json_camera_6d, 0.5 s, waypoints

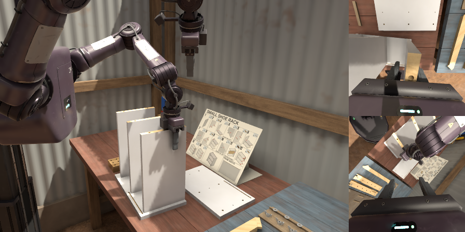R 51 -155 802, 4 74 67, 9 -67 74, 66. L -9 112 1025, 0 95 31, 49 28 -83, 40. Base. Camera 711, 1 -95 -31
{"right": {"position": [0.051, -0.155, 0.802], "rotation": [-0.995, -0.033, 0.094, 0.092, -0.667, 0.739], "gripper": 0.066}, "left": {"position": [-0.009, 0.112, 1.025], "rotation": [0.874, -0.151, 0.461, 0.485, 0.276, -0.830], "gripper": 0.040}, "base": [0.000, 0.000, 0.000]}

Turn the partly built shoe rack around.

{"right": {"position": [0.051, -0.154, 0.802], "rotation": [-0.995, -0.033, 0.094, 0.092, -0.667, 0.739], "gripper": 0.065}, "left": {"position": [-0.013, 0.028, 1.002], "rotation": [0.874, -0.151, 0.462, 0.486, 0.276, -0.830], "gripper": 0.040}, "base": [0.000, 0.000, 0.000]}
